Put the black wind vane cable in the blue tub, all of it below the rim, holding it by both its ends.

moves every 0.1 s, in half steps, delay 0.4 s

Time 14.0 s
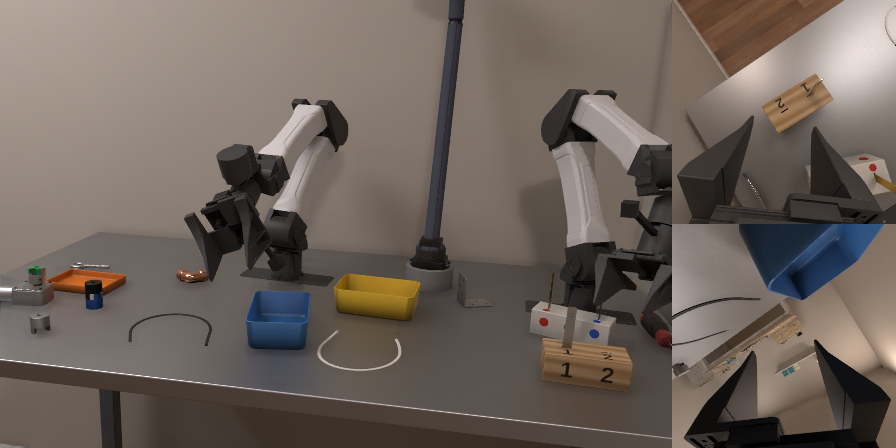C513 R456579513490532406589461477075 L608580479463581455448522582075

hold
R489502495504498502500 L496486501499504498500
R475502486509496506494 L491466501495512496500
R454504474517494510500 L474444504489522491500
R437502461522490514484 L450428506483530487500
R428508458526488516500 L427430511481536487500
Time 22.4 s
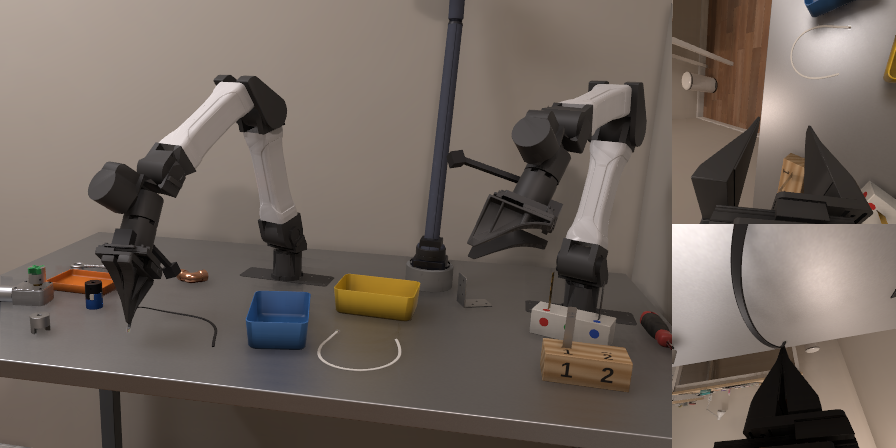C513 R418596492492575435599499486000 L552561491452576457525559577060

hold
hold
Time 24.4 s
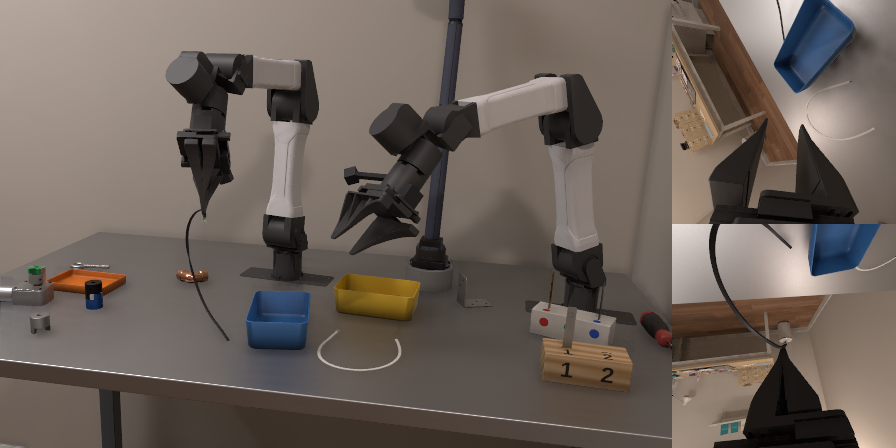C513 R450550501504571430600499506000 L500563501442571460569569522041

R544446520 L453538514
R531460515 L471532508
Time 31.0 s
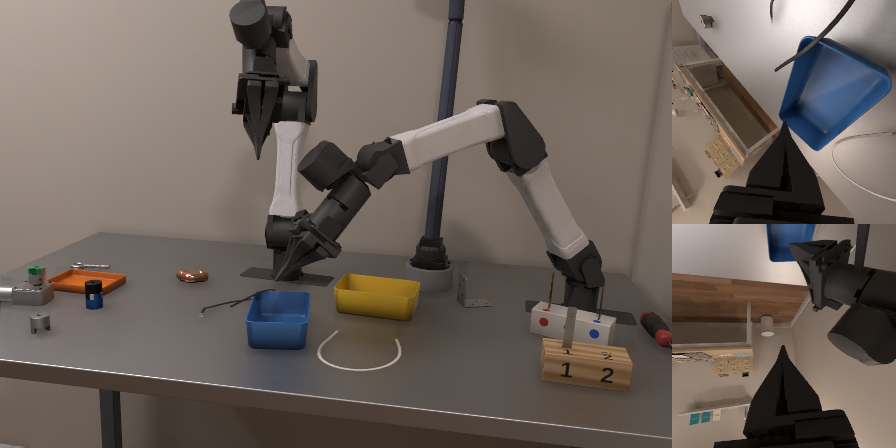C513 R470531507513569429598503521000 L475579506438569462575566497000

R481504511498504501500 L494510499496508495507
R460512524500510500500 L487510502491516494510
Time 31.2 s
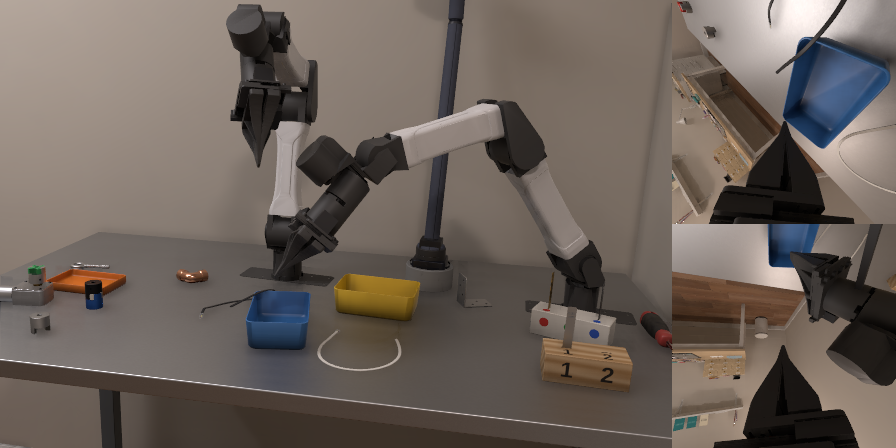C513 R470533507516570430596505526000 L475577507437569464576565491000

R443528534502518499500 L481512504484524492500
R435544540502522499510 L476512505480530490505
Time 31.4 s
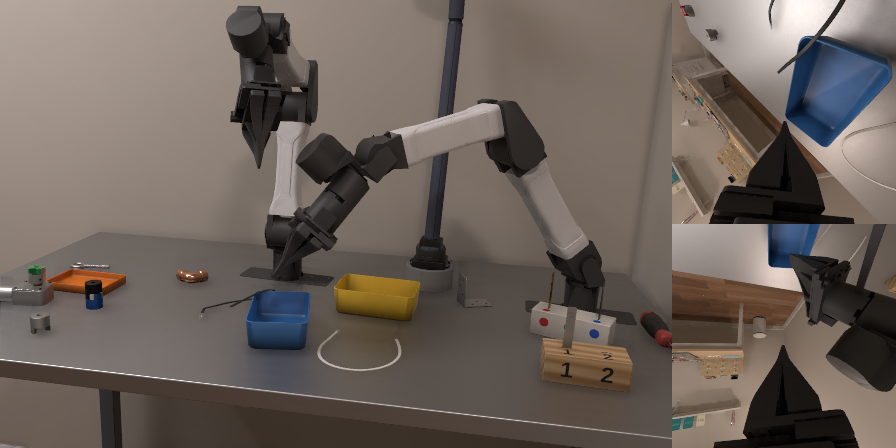C513 R470533507516570430596505527000 L475577507437568464576564489000

R436558541503524498507 L473514507477532489500
R438568540503526498505 L471514514476534488506
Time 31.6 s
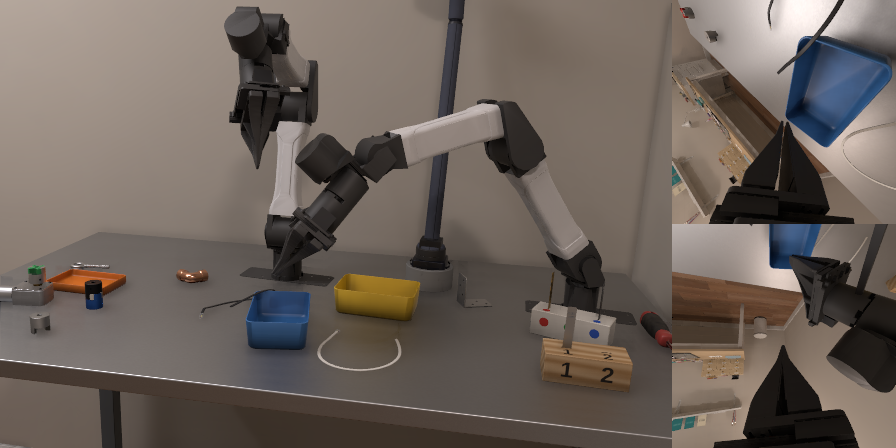C513 R468534508515570430597505526000 L474577507436568464576564487010

R444576536503526498500 L471516518475536489500
R447584533503526498506 L470518520476536490504
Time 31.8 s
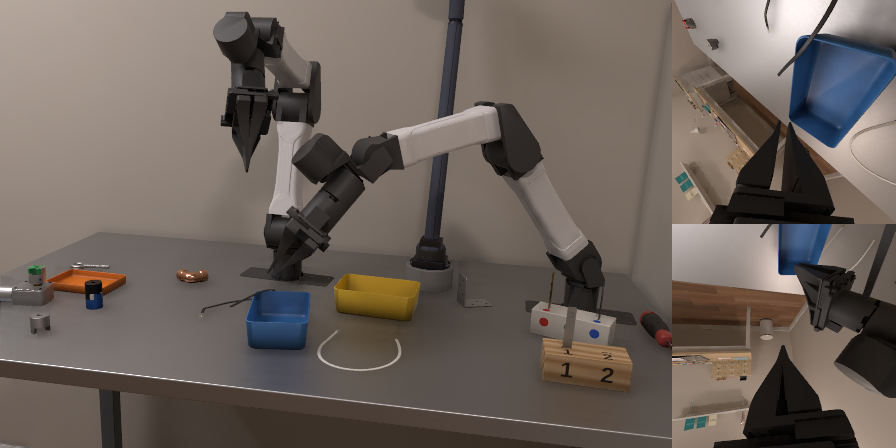C513 R463537511511571430598504520000 L473577507435568465576561478015

R454588528503526498500 L471520518476536490500
R457592526503528498504 L470522517476536490500
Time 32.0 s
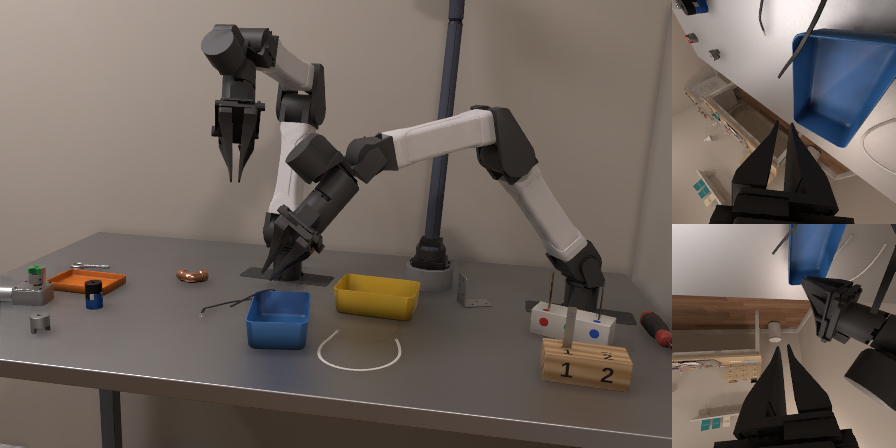C513 R457542515506572431599503512006 L471578507434567466575557467021

R465596523503528498500 L472520516475534489500
R471600521503530498500 L473520517476534490500
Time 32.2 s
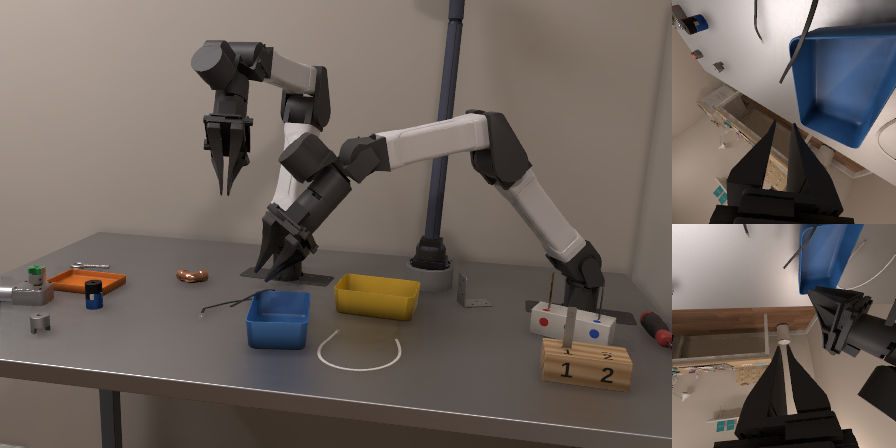C513 R452549518501573432600503505015 L468578508432566468572552455025

R476602518503530498500 L473522517474536492500
R479602515505530496500 L475526516474536492500
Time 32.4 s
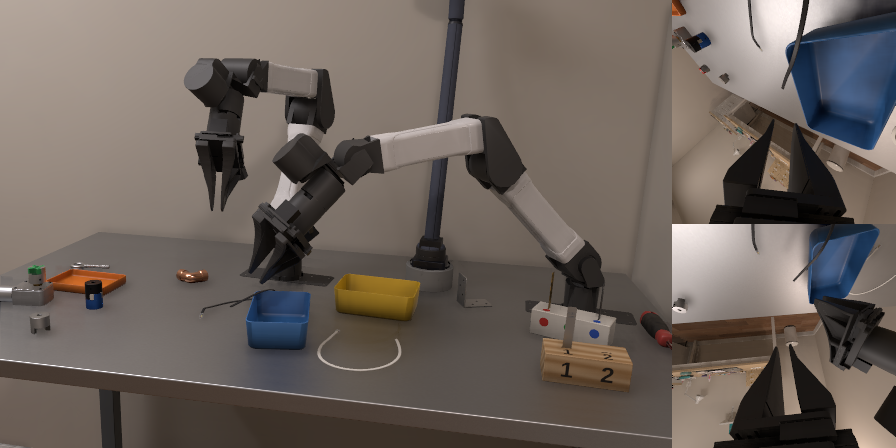C513 R448557520497574433600502497019 L466579509430565470568547444025

R481602511506530498500 L477530516474534492500
R484602509506528498503 L479532515474532492500
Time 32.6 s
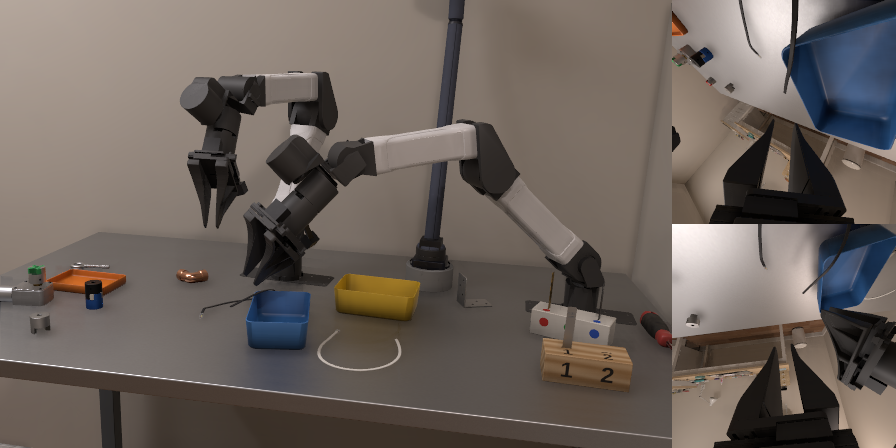C513 R445565522492575434599501490019 L463580510429565472564540434025

R490598507504522499500 L483532515483524493500
R495590506503516498500 L488530511
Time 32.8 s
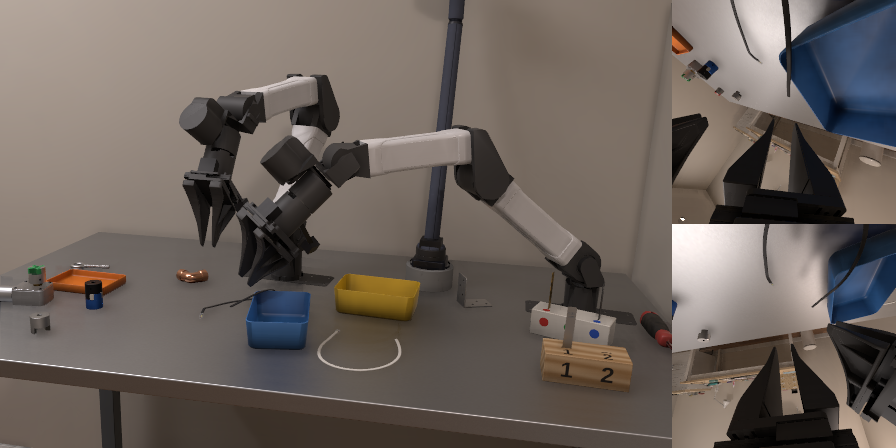C513 R444574523487576436598500481019 L461581511427564474557534425025

R501570504 L493526507496508498500
R502548503 L494522505499504498500
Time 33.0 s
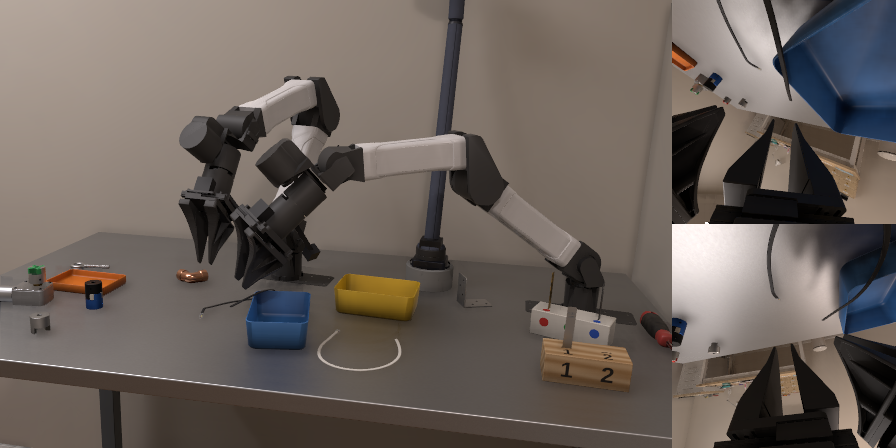C513 R442582524482576438596500473021 L459583512426563476550527418025

R501528502
hold
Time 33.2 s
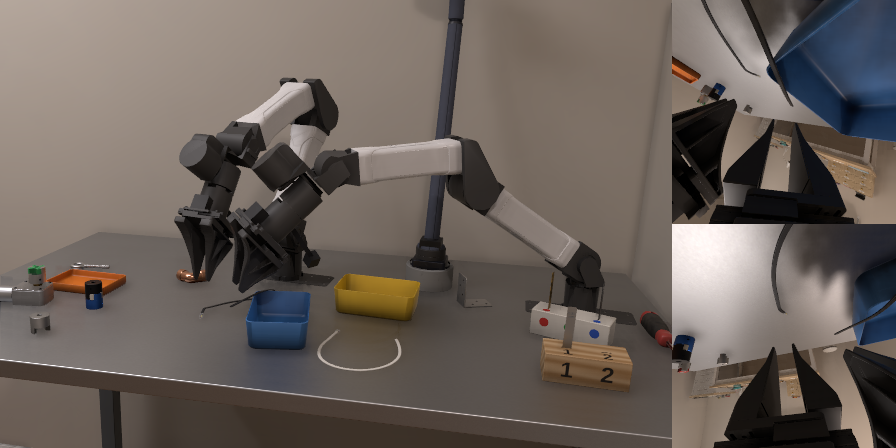C513 R441590525478577440594501467022 L458584513426563477545521413025

hold
hold
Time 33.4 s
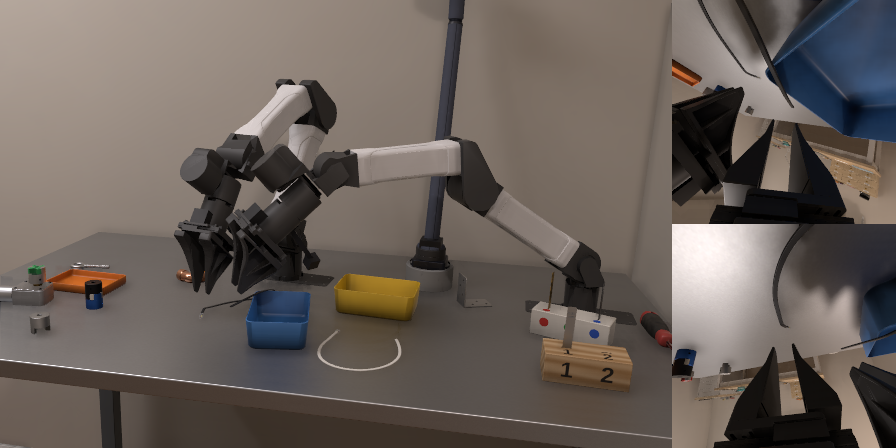C513 R441595525478577440594500465022 L457584513425562477544521412025

R504518509 L497530507
R506528515 L495540506501502494500
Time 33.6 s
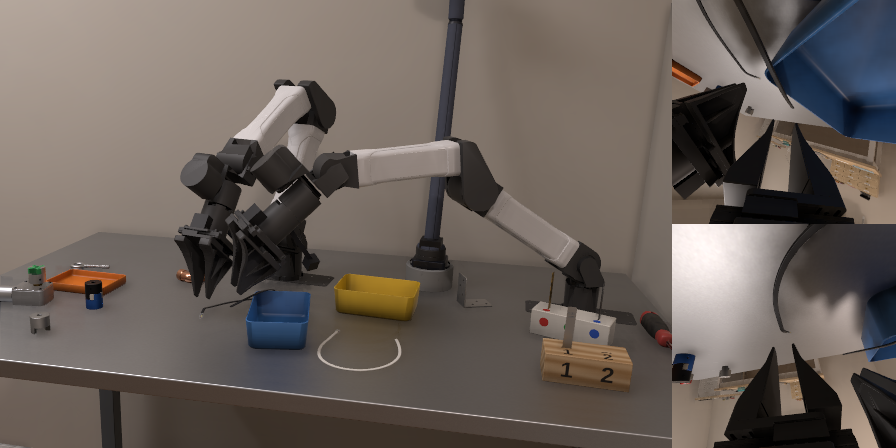C513 R441596525478577440594500465022 L457585513425563477544520412025

R507538517 L495550506501502492500
R504538509 L496552505
R500534503 L499544506503502493500
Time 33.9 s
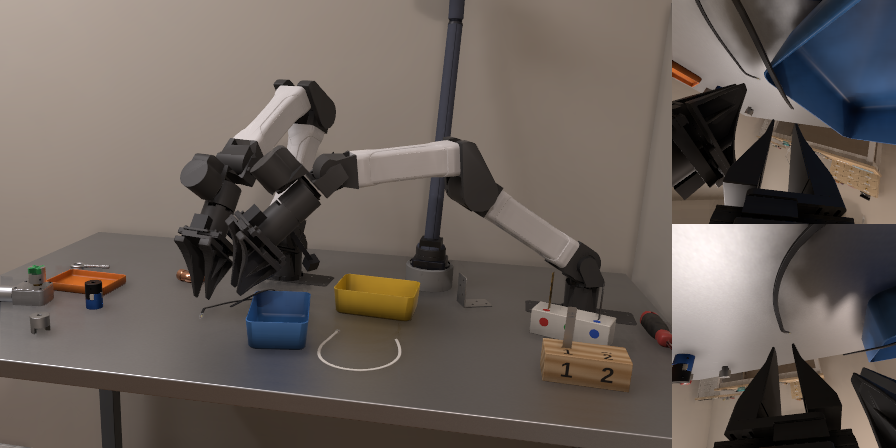C513 R441596525478577440594500465022 L457585513425563477544520412025

R498530501 L499538506
R500524503 L497536507
